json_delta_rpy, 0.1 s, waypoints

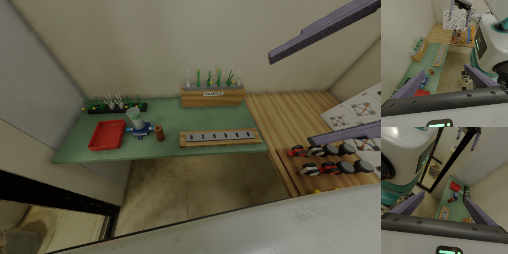R 267 -195 416, 17 80 -57, 92 8 39, 128. L 320 250 481, 13 -73 -67, -98 -21 3, 128. Base. Head -11 51. Camera 144 -14 530, 61 -11 -78, -18 -98 0

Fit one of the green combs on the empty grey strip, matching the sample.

{"right": {"position": {"x": 0.4, "y": 0.3, "z": -1.2}, "rotation": {"roll": 0.0, "pitch": 0.1, "yaw": 0.1}}, "left": {"position": {"x": 0.7, "y": -0.3, "z": 0.1}}, "base": {"forward": 0.1, "left": 0.0, "turn_left": -10.0}}
